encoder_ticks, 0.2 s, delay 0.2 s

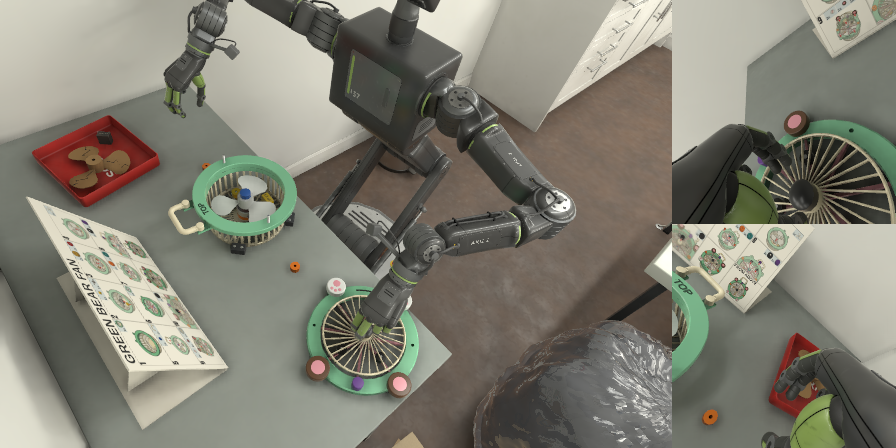R joints 119 77 -107 123 75 -71 49, 440 -314 195, -1 0 -100, 100 0 -1, 42, tips 15 18 124, 24 75 125, 6 75 125, -10 40 66, -21 39 60. L joints 71 76 -73 107 61 -60 43, 502 382 91, 0 -1 -100, -100 -9 0, 49, tips 15 -14 124, 23 -78 125, 7 -79 125, -10 -40 66, -21 -39 59. Torso joints 360. Base. Camera 921 536 962, -50 -35 -79, -68 72 12
3402,2925,834,3452,2900,1235,2608,42,15,18,124,24,75,125,6,75,125,-10,40,66,-21,39,60,2852,2908,1215,3267,2740,1362,2538,49,15,-14,124,23,-78,125,7,-79,125,-10,-40,66,-21,-39,59,360,0,0,2048

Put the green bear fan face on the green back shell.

3402,2925,834,3452,2900,1235,2608,42,14,19,124,24,75,125,6,75,125,-10,40,66,-21,39,59,2824,2901,1204,3259,2710,1391,2558,49,15,-14,124,24,-79,125,7,-79,125,-10,-40,66,-21,-38,59,360,0,0,2048
